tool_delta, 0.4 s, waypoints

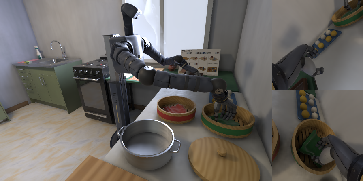R 407 456 618, -9 99 -4, 90 10 43, 34, tips 15 23 125, 21 73 125, 4 71 125, -12 70 122, -27 73 109. L 438 417 1079, 15 98 -13, -75 20 63, 50, tips 15 -14 124, 21 -79 125, 4 -80 125, -13 -80 122, -28 -82 110. Base. Camera 521, -3 39 92, 100 8 0

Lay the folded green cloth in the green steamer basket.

R500515443489499497501t500499500i500498500m500501500r500501500l500501500 L500500500500500500501t500500500i500500500m500500500r500500500l500500500
